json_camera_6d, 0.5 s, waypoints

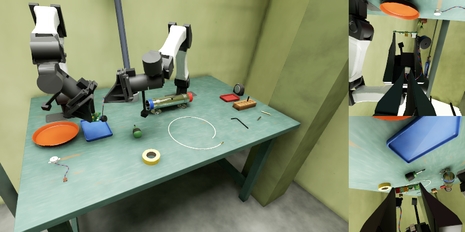R -303 -2 674, 56 57 59, -17 -62 76, 49. L -230 -54 641, -98 17 -10, 17 49 -85, 9. Camera 1199, 9 -85 -52
{"right": {"position": [-0.303, -0.002, 0.674], "rotation": [-0.809, 0.529, 0.255, -0.168, -0.625, 0.763], "gripper": 0.049}, "left": {"position": [-0.230, -0.054, 0.641], "rotation": [0.097, 0.854, 0.511, 0.175, 0.491, -0.854], "gripper": 0.009}}

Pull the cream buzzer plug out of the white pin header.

{"right": {"position": [-0.311, 0.025, 0.660], "rotation": [-0.880, 0.383, 0.279, -0.011, -0.605, 0.796], "gripper": 0.044}, "left": {"position": [-0.183, -0.054, 0.657], "rotation": [0.111, 0.788, 0.605, 0.234, 0.571, -0.787], "gripper": 0.004}}
